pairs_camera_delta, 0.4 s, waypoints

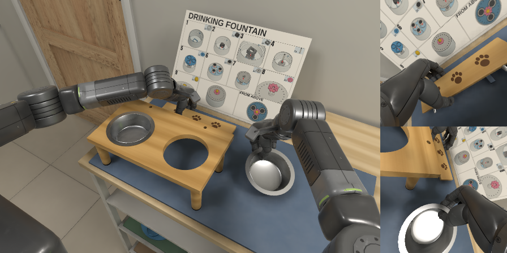R 192 76 778, 7 78 62, -33 -57 75, 0, tips 15 41 123, 22 53 125, 4 52 124, -12 48 120, -28 51 109. L -13 -40 950, 3 70 71, -51 62 -60, 55, tips 15 -10 125, 21 -80 126, 4 -80 125, -13 -80 122, -27 -76 109. Base. Camera 681, -2 -70 -71

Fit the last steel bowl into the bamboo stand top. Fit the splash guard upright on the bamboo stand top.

R: position x=-2 y=-30 z=-31 rotation rx=-9.6 ry=+2.5 rz=-2.0 thumb thumb_x=+3 thumb_y=+21 thumb_z=-10 index index_x=-1 index_y=-11 index_z=-5 middle middle_x=+0 middle_y=-5 middle_z=-2 ring ring_x=+0 ring_y=+0 ring_z=+0 little little_x=+0 little_y=+0 little_z=+0 | L: position x=-1 y=-18 z=-17 grip=-15 thumb thumb_x=+1 thumb_y=-27 thumb_z=-4 index index_x=+0 index_y=+16 index_z=-2 middle middle_x=+0 middle_y=+11 middle_z=-2 ring ring_x=+1 ring_y=+4 ring_z=+0 little little_x=+0 little_y=+2 little_z=+0 | base forward=+0 left=+0 turn_left=+0.0
